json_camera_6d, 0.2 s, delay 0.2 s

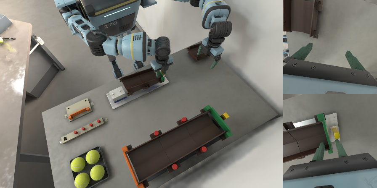R 116 -122 842, 8 46 89, 89 -44 14, 36. L 379 -203 841, 7 45 89, 45 78 -43, 110. Base. Camera 794, -7 -46 -89
{"right": {"position": [0.116, -0.122, 0.842], "rotation": [-0.457, -0.773, 0.441, 0.886, -0.441, 0.144], "gripper": 0.036}, "left": {"position": [0.379, -0.203, 0.841], "rotation": [0.890, -0.431, 0.148, 0.450, 0.782, -0.432], "gripper": 0.110}, "base": [0.000, 0.000, 0.000]}

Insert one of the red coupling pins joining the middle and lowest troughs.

{"right": {"position": [0.074, -0.125, 0.778], "rotation": [-0.555, -0.716, 0.423, 0.827, -0.528, 0.193], "gripper": 0.036}, "left": {"position": [0.379, -0.204, 0.841], "rotation": [0.890, -0.431, 0.148, 0.451, 0.781, -0.432], "gripper": 0.110}, "base": [0.000, 0.000, 0.000]}
